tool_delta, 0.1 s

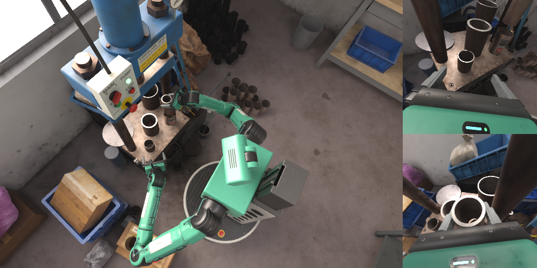R -122 1337 766, -79 57 22, 26 0 96, 63. L -184 1479 454, -21 53 82, 97 -1 25, 110. Base. Camera 2068, 7 92 38, 100 -7 0

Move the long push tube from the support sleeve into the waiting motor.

R492506496499501502490 L535509541499501502500 B500500500
